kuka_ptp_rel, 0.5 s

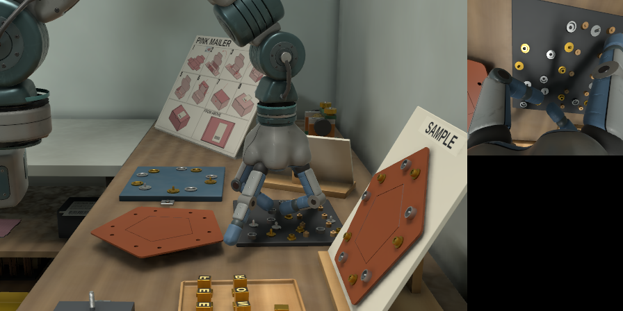R joints 59 -45 36 109 -1 34 48, 521 -228 24, 3 1 -100, 48 -88 0, 13, tips 0 -16 128, 124 0 138, 0 16 128, -124 0 138. Torso joints 578. Base. Camera 81 -976 358, 42 87 -26, 90 -44 0

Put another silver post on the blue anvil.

PTP_REL {A1 -0.27, A2 0.32, A3 1.81, A4 -0.43, A5 0.02, A6 -1.34, A7 -0.08}
